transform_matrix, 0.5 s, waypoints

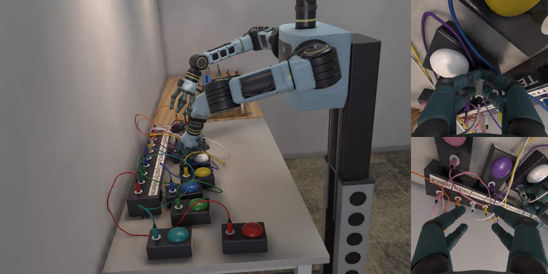R 508 -345 208, 46 29 -84, -51 86 1, 45, tips 19 -31 131, 19 31 131, -19 30 131, -19 -30 131. L 474 -161 68, 27 -30 -91, 75 66 0, 0, tips 19 7 127, 19 -3 126, -19 -12 130, -19 11 129. Base. Camera 355 1197 705, 3 -92 -38, -100 0 -8
right matrix: -0.725 -0.510 0.464 0.508 -0.420 0.860 0.289 -0.345 -0.546 0.015 -0.837 0.208; gripper: 0.045; thumb: 0.019 -0.031 0.131; index: 0.019 0.031 0.131; middle: -0.019 0.030 0.131; ring: -0.019 -0.030 0.131
left matrix: -0.600 0.754 0.268 0.474 0.689 0.657 -0.305 -0.161 -0.406 0.002 -0.914 0.068; gripper: 0.000; thumb: 0.019 0.007 0.127; index: 0.019 -0.003 0.126; middle: -0.019 -0.012 0.130; ring: -0.019 0.011 0.129
base: 0.000 0.000 0.000

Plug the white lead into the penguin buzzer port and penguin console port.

right matrix: -0.725 -0.510 0.464 0.508 -0.420 0.860 0.290 -0.345 -0.546 0.015 -0.837 0.208
left matrix: -0.578 0.752 0.316 0.473 0.661 0.659 -0.359 -0.160 -0.478 0.001 -0.878 0.065; thumb: 0.019 -0.013 0.115; index: 0.019 0.025 0.103; middle: -0.019 0.027 0.101; ring: -0.019 -0.027 0.101
